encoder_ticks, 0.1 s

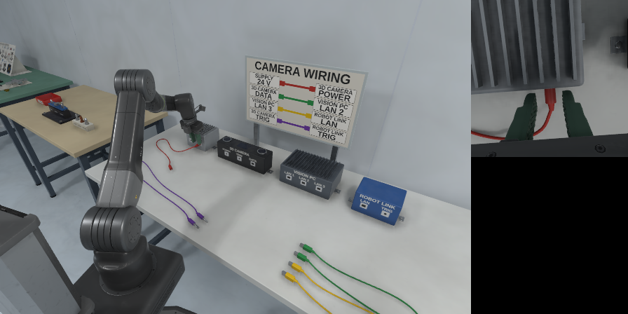R joints -17 57 56 -7 58 36, 742 115 66, 19 -5 -98, -27 -96 0, 29. Torso joints 455. Base. Camera -287 -492 727, 78 30 -54, 35 -94 -2
1856,2691,2687,1968,2706,2454,29,455,0,0,2048

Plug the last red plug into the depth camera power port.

1839,2645,2736,1957,2711,2515,29,455,0,0,2048
